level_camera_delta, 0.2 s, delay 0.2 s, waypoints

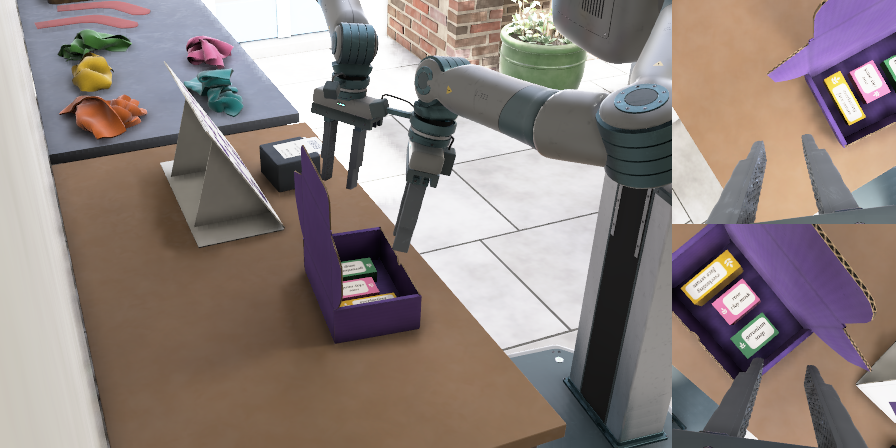R -3 754 1401, -12 99 -9, -83 -5 55, 46. L 96 706 1113, -22 97 -9, 8 11 99, 40. Base. Camera 959, -1 52 85, 100 1 0

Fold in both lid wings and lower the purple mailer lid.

R484469519507461496492 L479502517499538492500 B500500500
